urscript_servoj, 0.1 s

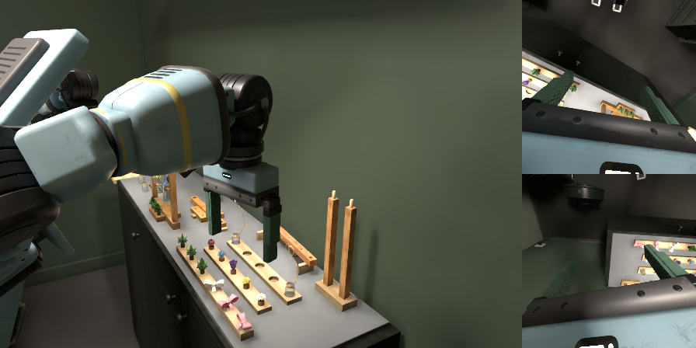R joints 44 127 -10 103 127 -96 5, 309 -521 322, 1 0 -100, 0 100 0, 110. L joints 137 30 -78 114 -60 102 -90, 351 95 293, 1 0 -100, 0 100 0, 110. Torso joints 449. Base. Camera -61 -916 602, 69 66 -31, 69 -72 1
servoj([0.7640, 2.2085, -0.1716, 1.7977, 2.2096, -1.6798, 0.0819]) # right
rq_move(0) # right
servoj([2.3835, 0.5205, -1.3588, 1.9829, -1.0449, 1.7863, -1.5779]) # left
rq_move(0) # left
set_torso([0.449])
set_base([0.000, 0.000, 0.0000])

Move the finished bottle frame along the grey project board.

servoj([0.6736, 2.1030, -0.0773, 1.7835, 2.1322, -1.7487, 0.1456]) # right
servoj([2.1719, 0.4890, -1.2202, 1.9620, -1.1323, 1.8982, -1.5474]) # left
set_torso([0.474])
set_base([0.000, 0.000, -0.0001])
